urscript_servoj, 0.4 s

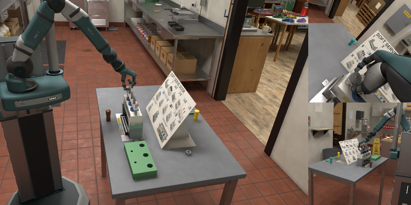R joints -81 26 117 -1 0, 127 536 1051, 0 1 -100, 15 99 1, 19, tips 8 22 125, 23 67 126, 7 44 72. Torso joints 748. Base. Camera 1329 -102 1714, -72 49 -49, 53 84 7
servoj([-1.4189, 0.4563, 2.0448, -0.0123, 0.0045])
rq_move(206)
set_thumb([0.008, 0.022, 0.125])
set_index([0.023, 0.067, 0.126])
set_middle([0.007, 0.044, 0.072])
set_torso([0.748])
set_base([0.000, 0.000, 0.0000])

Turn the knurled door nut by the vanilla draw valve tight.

rq_move(255)
set_thumb([0.005, 0.039, 0.125])
set_index([0.027, 0.051, 0.124])
set_middle([0.007, 0.043, 0.071])
set_base([0.000, 0.000, -0.0002])
